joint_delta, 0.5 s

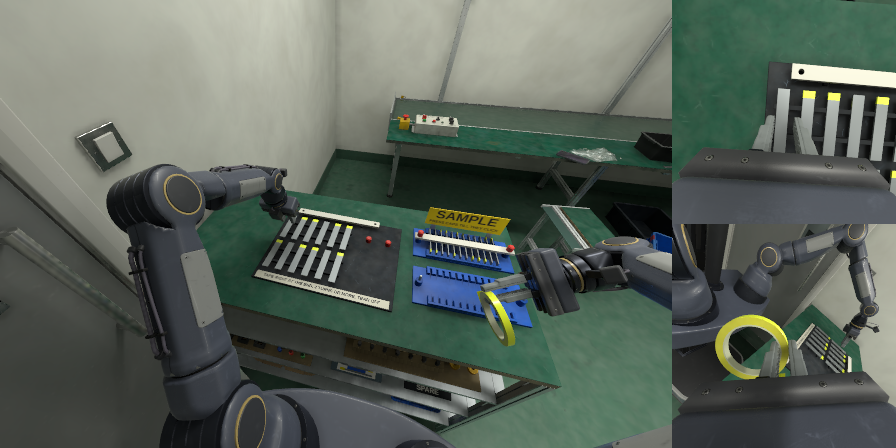R joints 29 20 8 96 32 102 -167, 362 -210 209, -30 89 -35, 68 46 58, 12. L joints 12 37 3 79 -23 43 -2, 615 328 55, 34 -1 -94, -3 -100 0, 27. Torso joints 498. Base. Camera 53 19 636, 69 17 -70, 24 -97 0

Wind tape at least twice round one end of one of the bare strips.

R748545798493451488447488 L500499500500500501500500
